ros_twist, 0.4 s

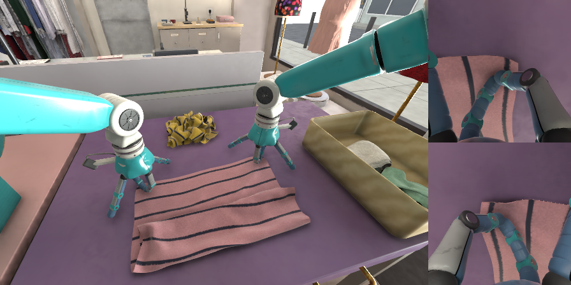R 524 -261 811, -1 0 -100, -71 70 1, 0, tips 0 -2 120, 96 0 108, 0 7 121, -96 0 108. L 503 73 811, 1 0 -100, 70 71 1, 0, tips 0 2 120, 93 0 111, 0 -7 121, -96 0 109. Base. Head -15 38. Camera 160 -22 1197, 76 -20 -62, -26 -97 0

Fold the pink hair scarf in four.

right_twist: {linear: {x: 0.001, y: -0.001, z: 0.034}, angular: {x: 0.00, y: 0.00, z: 0.00}}
right_gripper: {position: 0.000}
right_thumb: {thumb_x: 0.000, thumb_y: 0.000, thumb_z: 0.000}
right_index: {index_x: 0.000, index_y: 0.000, index_z: 0.000}
right_middle: {middle_x: 0.000, middle_y: 0.000, middle_z: 0.000}
right_ring: {ring_x: 0.000, ring_y: 0.000, ring_z: 0.000}
left_twist: {linear: {x: 0.000, y: 0.002, z: 0.033}, angular: {x: 0.00, y: 0.00, z: 0.00}}
left_gripper: {position: 0.000}
left_thumb: {thumb_x: 0.000, thumb_y: 0.000, thumb_z: 0.000}
left_index: {index_x: 0.000, index_y: 0.000, index_z: 0.000}
left_middle: {middle_x: 0.000, middle_y: 0.000, middle_z: 0.000}
left_ring: {ring_x: 0.000, ring_y: 0.000, ring_z: 0.000}
cmd_vel: {linear: {x: 0.000, y: 0.000}, angular: {z: 0.000}}
head: {pan: 0.00, tilt: 0.00}
